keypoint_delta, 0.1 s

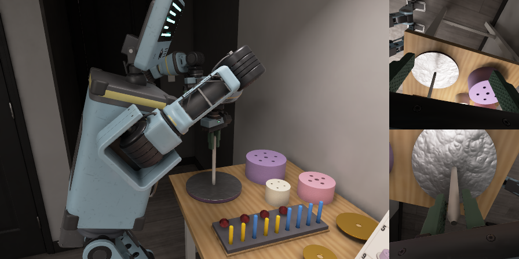R 75 420 1016, 0 100 0, -71 0 -70, 24. L 15 303 1293, 6 99 -15, 93 -1 36, 110. Base. Camera 1478, 0 33 95, 100 1 0

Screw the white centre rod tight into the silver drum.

R500500500487500509514500490 L500501500501500500501500500 B500500500
